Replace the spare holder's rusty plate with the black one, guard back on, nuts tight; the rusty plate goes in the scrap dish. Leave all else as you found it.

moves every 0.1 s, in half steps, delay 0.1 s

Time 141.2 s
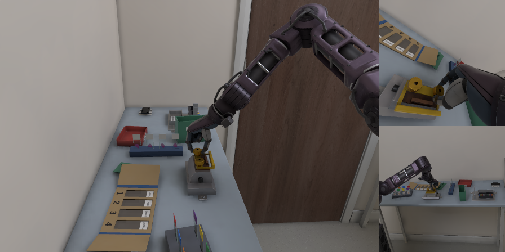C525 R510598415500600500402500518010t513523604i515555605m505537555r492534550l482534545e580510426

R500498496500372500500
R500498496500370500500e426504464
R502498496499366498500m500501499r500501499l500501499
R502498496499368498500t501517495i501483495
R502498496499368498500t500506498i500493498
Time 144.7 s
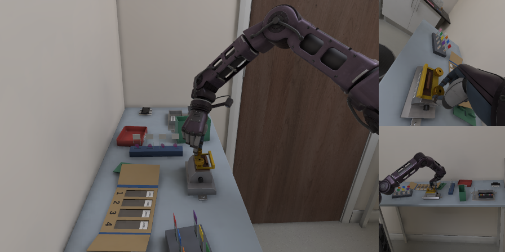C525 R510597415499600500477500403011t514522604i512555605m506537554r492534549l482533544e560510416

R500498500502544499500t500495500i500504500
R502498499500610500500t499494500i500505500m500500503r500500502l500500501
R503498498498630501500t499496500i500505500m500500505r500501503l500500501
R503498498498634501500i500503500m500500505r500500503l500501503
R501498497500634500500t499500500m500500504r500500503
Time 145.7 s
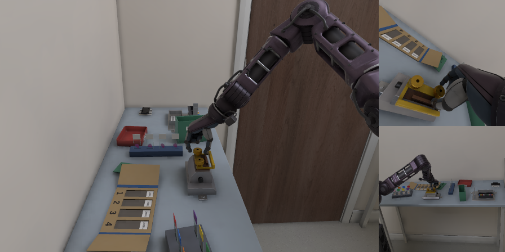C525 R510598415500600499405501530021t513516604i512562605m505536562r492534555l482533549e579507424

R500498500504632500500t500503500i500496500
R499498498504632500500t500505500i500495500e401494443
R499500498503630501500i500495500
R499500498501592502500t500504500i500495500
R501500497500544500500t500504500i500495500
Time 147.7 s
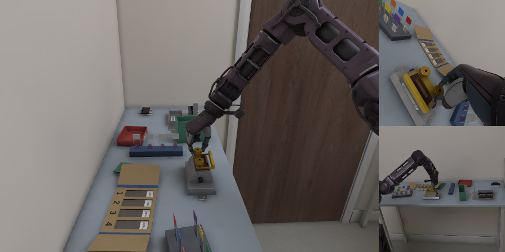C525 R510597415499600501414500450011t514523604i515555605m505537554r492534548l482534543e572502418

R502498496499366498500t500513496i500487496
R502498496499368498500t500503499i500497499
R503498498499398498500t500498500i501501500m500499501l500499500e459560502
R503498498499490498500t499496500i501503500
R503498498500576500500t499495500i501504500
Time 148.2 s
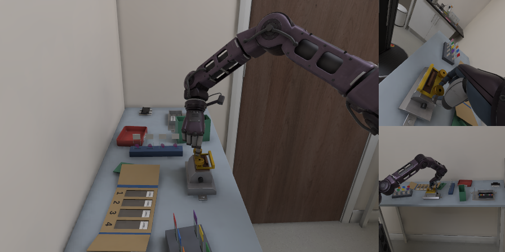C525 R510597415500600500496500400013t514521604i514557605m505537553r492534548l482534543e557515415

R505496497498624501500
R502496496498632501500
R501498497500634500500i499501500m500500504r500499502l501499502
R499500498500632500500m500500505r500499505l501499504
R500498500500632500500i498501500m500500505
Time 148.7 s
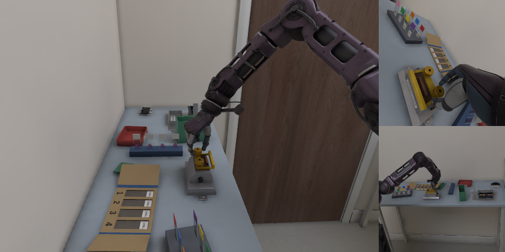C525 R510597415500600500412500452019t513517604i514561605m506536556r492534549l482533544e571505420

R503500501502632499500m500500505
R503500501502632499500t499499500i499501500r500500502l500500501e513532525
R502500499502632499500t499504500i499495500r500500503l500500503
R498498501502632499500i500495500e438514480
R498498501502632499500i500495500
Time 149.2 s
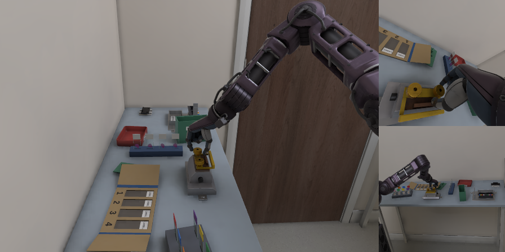C525 R510597415500600499419501558017t512518604i512560605m506536562r492533555l482533549e577508424

R500498500504632500500t500503501i500499500e403496438
R501500497502602499500t500503501i500501500
R501500497502514499500t500499500i500498500
R501500502500426500500t501508498i501489498m500500499r500501499l500500499
R504498502500376500500t502516495i503481494m500500498r500500497l500500498e592504561
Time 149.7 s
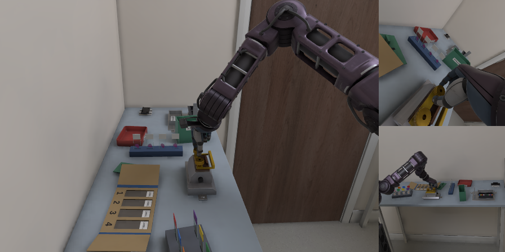C525 R510597415501600500469500595013t512521605i513558606m506536562r492533556l482533550e561508415

R504498500500366500500t502522492i504479492m500500497e595504554
R502498496501366502500m500500497l501500498e577494533
R501498494501366502500t499522492i502479492m500500497r500500498l501500498
R501498497501366502500m500500497r500500498
R499496498501366502500t501521493r500500498l500500498
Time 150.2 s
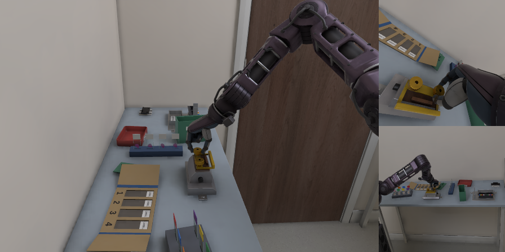C525 R510597415500600500401500515010t513523604i512555605m506536558r492533552l483533547e579507424

R500496500500366500500m500500497r499500498l500500498e440490464
R502498499500366500500
R502498499501368497500t500521493i504481493m500500498r500500498l500500498
R502498499502368499500t500514496i503487496l500500499
R502498499502368499500t500503499i501497499m500500501r500500501l500500501e423560482
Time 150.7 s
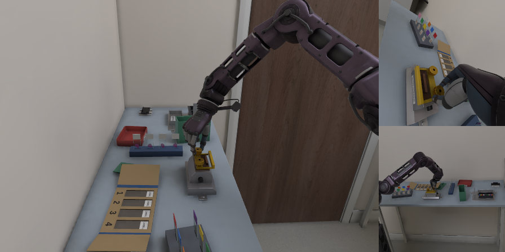C525 R510597415500600500444500417010t514523604i513555605m506536554r492533550l482533544e567507418

R502498499499398498500t500498500i499501500
R502498499499488498500t500496500i499503500
R502498499500576500500t499493500i499505500m500500501
R504498500500624500500t499494500i500506500m500500504r500500502l500500501
R505498497498632501500t499497500i500504500m500500505r500501503l500500503
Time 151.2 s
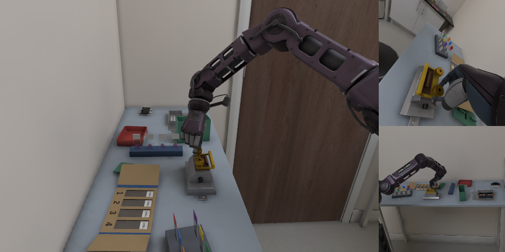C525 R510597415500600500462500407018t514518604i512560606m506536556r492533551l482533546e561512417

R501498497498634501500m500500505
R501498497500634500500m500500504r500501503
R500498500502632499500r500500502l500500501
R503500501502632499500l500500501
R503500501502632499500
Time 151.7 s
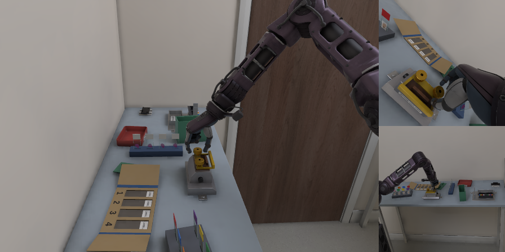C525 R510597415500600499400500495021t513516604i513562606m506536562r492534555l482533549e576503421

R503500501502632499500e481540514
R500498500502632499500l501500501
R497498499503632501500t499504500i500494500e408498454
R497500499502632499500
R499500498502618499500t500504500i500494500
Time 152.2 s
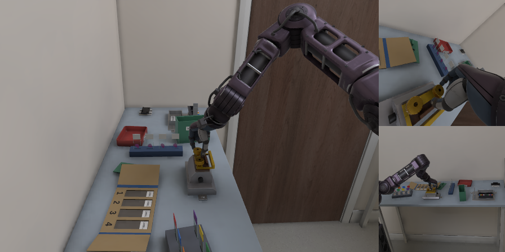C525 R510597415500600499452500588018t513518604i513560606m506536562r492534555l482533550e570510422

R501500497502572499500t500504501i500495500
Rt500503500i500499499
R502498499500504500500t500504500i500499499
R503498498t501506498i501492498
Rt501514496i502483496m500500498r500500498l500500498
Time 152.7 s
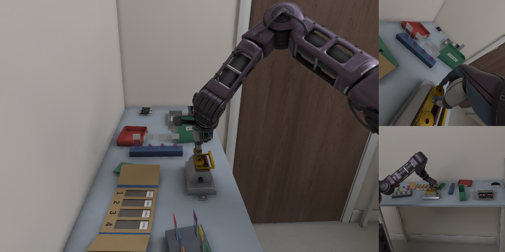C525 R510597415500600500493500600013t513521605i513557605m506536562r492534555l483533550e558510414

R502498499500498500500t502521493i504476492m500500497
R502498499500464500500t501521493i504476491r500500497
R502498499501416502500m500500497l501500498
R502498499501380502500t503522493m500500497r500500498e588504558
R501498497500368500500t505522492r500500498l501500498
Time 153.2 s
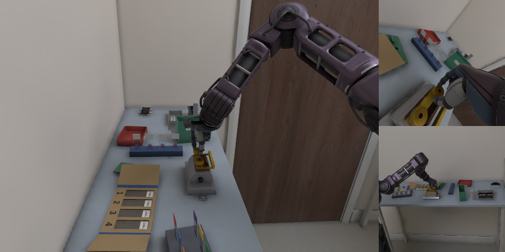C525 R510597415500600500460500591010t511522604i517554606m506536559r492534552l483533547e563509417

R501498497500368500500m500500497r500500498l500500498e591504545
R501500494500366500500
R502500496500368500500t506522492m500500497r500500498l500500498
R501498497500368500500
R499498498500368500500e430462444
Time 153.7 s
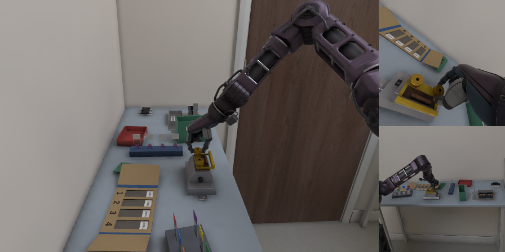C525 R510597415500600500400500503010t512524604i517555606m506536554r492534550l482533545e580507425

R500498496500368500500t506520493m500501499r500501498l500501499
R502498496499368498500
R503498498499366498500t505520493i500479491e432548488
R505498497499368498500t501509498i499491497r500500501
R505498497500372500500t499499500i499500500m500499501r500499501l500499501
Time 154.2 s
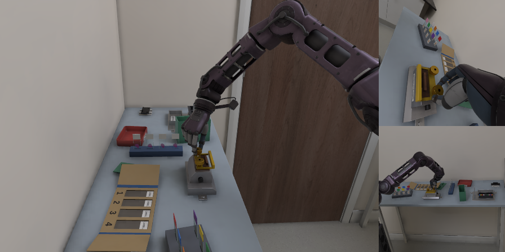C525 R509597415499600500455500411011t515523604i517555606m506537553r492534548l482534544e564508417

R505498497500440500500t499497500i500502500e476538503
R503498498500534500500t499495500i501503500
R505498497500608500500t499494500i500505500m500500503r500500502l500500501
R505498497498632501500t499496500i499505499m500500505r500500503l501499502
R502498496498634501500i497503499m500500505l500500504
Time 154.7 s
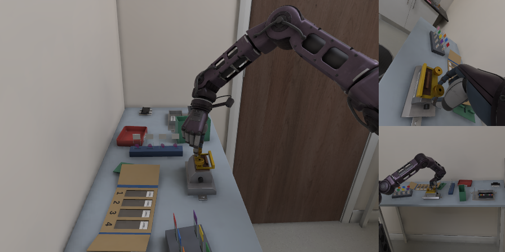C525 R510597415500600500452500412019t513517604i517560606m506536555r492533550l482533545e563511418

R499498498500632500500m499500505
R500498500500634500500i497500500m499501504r499501503
R500500500500632500500l500500502
R502500499501632497500r499501503
R503500501501632497500t500502500i500499500r500500502
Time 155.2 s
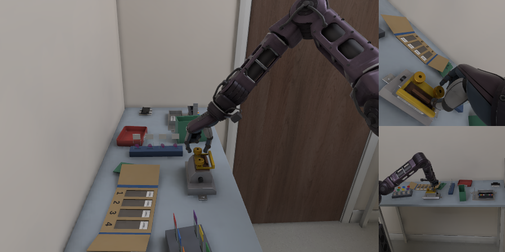C525 R510597415499600499400499506021t513516604i513562605m505537562r491534554l482533549e578504422

R501498502502632499500t500504500i500496500e461534501
R501498502503632501500t500504500
R498498501504632500500t500504500i500496500e404496447
R499500498502630499500t500503500i500496500
R498500497502562499500t500503500i500496500
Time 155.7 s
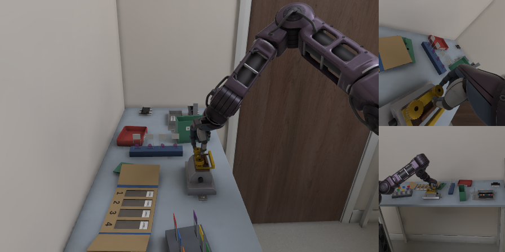C525 R510597415500600500462500592015t513520604i513559605m505537562r492534555l482533550e568510420

R501498497500464500500t500504500i500496500
R503496501500392500500i499500500e580504554
R506496501501370502500t500505499i500495499e600508558
R503498498501366502500t500513496i502487496m500500498r500500498l500500498
R500498496500364500500t500521493i503479492m500500497l501500498e565484518
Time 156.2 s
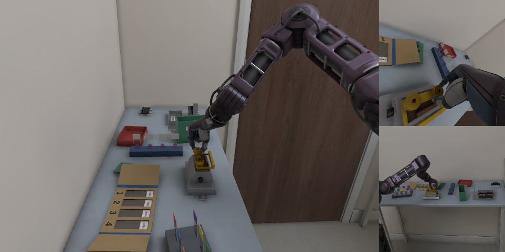C525 R510597415500600500424500565012t514522605i513557605m505537562r492534555l482533550e573510423

R500498496500368500500t500521493i503478492r500500497
R499496498501372502500i504478492m500500497l501501498
R501494497501402502500r500500498
R502496496500448500500m500500497r500500498l500500498
R502498496t502521492r500500498l500500498
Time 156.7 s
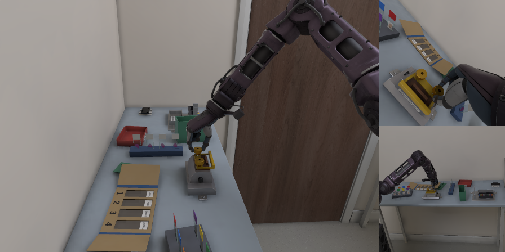C525 R510596415500600501404500473010t512523604i514555605m505537558r492534552l482534547e575502419

hold
Rt504521493m500500498r500500498l500501498
hold
hold
Rt504521493m500501498r500501498l500501499
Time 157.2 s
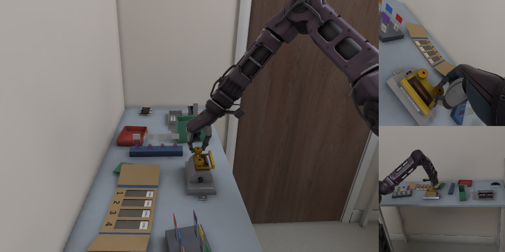C525 R510596415500600500404500471010t512524604i515555605m505537555r492534549l482534544e573501417

R500500496
hold
hold
R501496497t505521493r500501499
R501486497
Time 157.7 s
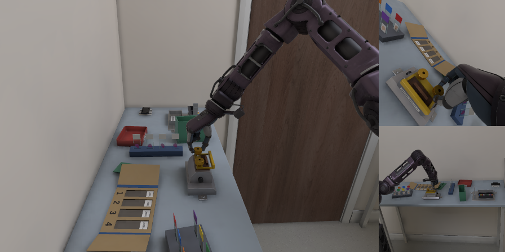C525 R510597415500600500404500471011t512523604i515555605m505538553r492535548l482535543e573501418

R502474496
R508462486500496500500e511472484
R514458470500494500500e516466481
R528468443500486500500
R542484413500478500500
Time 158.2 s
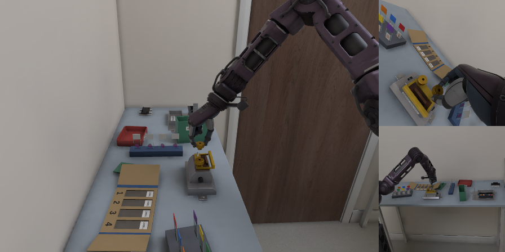C525 R512589411500600500405500468011t514523604i515555605m505538553r492536547l482535543e575496414

R553496387500472500500
R557502380500470500500
R555510384499468498500
R549520397499470498500
R535546424499480498500
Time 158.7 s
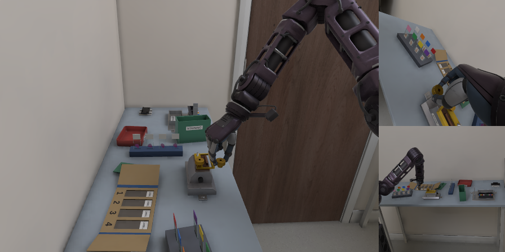C525 R524590385500600501415500447011t514523604i515555605m505538553r492536547l482535543e582494416

R521572454
R509590480498498501500
R503590493
R501574497
R501552497
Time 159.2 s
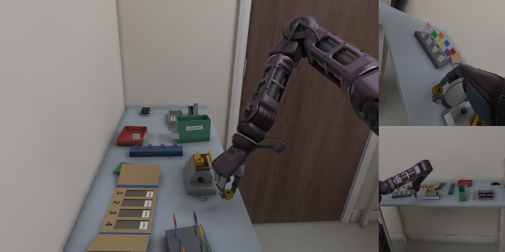C525 R528608377500600500419500441011t515523604i515555605m505538553r492536547l482535543e578517429

R501536497
R501528497
R501518497
hold
hold
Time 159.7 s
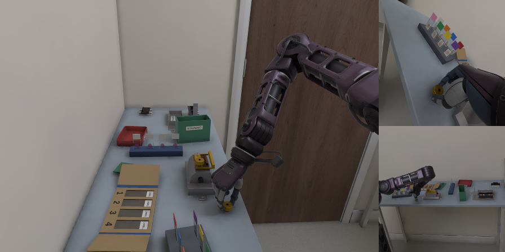C525 R528616377500600500419500441011t515523604i515555605m505538553r492536547l482535543e577528432

hold
Rt501511497i500489497
Rt499500500i500499500
Rt500498500i500502500
Rt500496500i501504500
Rt500494500i500506500m500499502r500500501l500500501
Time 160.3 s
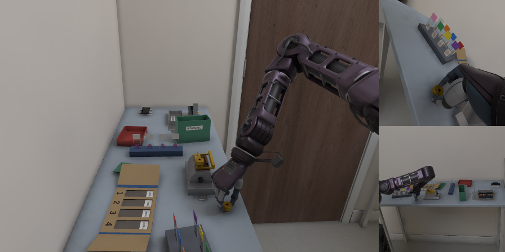C525 R528615377500600500419500441013t514522604i514557606m505538553r492536547l482535543e577528432

Rt499494500i499506500m500499505r500497503l500499503
Rt499496500i499503500m500498506r500498505
Rt499499500i499501500m500499506r500499503l501498504
R499488498t499500500m500500505r500500502l500500503
R499468498i499500500r500500504
